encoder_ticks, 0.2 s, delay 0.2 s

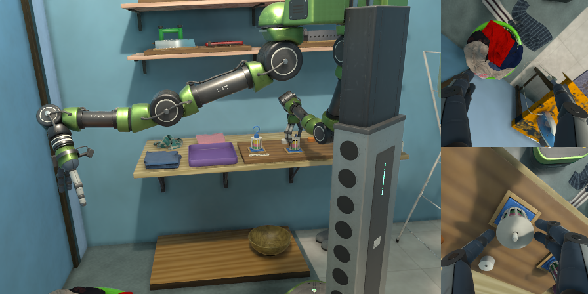R joints 18 14 99 -37 -95 -119, 515 -432 99, 0 2 -100, -3 100 2, 66, tips 0 -42 145, 12 42 147, -12 41 146. L joints 55 65 30 -36 -115 -65, 404 795 222, 0 0 -100, -100 0 0, 126, tips 0 75 145, 12 -74 147, -12 -74 147. Torso joints 619. Base. Camera -668 1106 676, 73 -62 -30, -66 -75 -4
2255,2203,3173,1632,963,692,66,0,-42,145,12,42,147,-12,41,146,2679,2783,2384,1642,742,1310,126,0,75,145,12,-74,147,-12,-74,147,619,0,0,2048

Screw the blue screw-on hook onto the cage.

2258,2218,3186,1629,935,682,68,0,-43,145,12,42,147,-12,42,146,2679,2783,2384,1642,742,1311,126,0,75,145,12,-74,147,-12,-74,147,619,0,0,2048
